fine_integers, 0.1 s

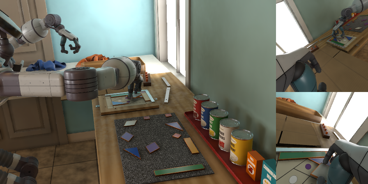R 786 -2 37, -10 16 -98, 63 78 6, 25, tips 24 26 134, 25 89 136, 9 55 79. L 480 442 222, -7 -16 -98, -91 41 0, 19, tips 25 -31 133, 25 -86 135, 9 -54 93. Camera 448 -1509 641, 22 91 -35, 97 -26 -6
78559,-203,3664,-9910,-28213,-1772,2531,2439,2649,13367,2497,8892,13571,886,5548,7879,48021,44164,22158,16209,-25150,1442,1868,2457,-3106,13311,2523,-8587,13511,877,-5442,9277

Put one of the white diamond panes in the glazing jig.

78426,-224,3310,-9899,-28217,-1765,993,2520,3880,13001,2685,7604,13130,890,5472,7930,47973,44128,22174,16210,-25150,1450,1862,2452,-3104,13312,2518,-8582,13515,817,-5405,9209
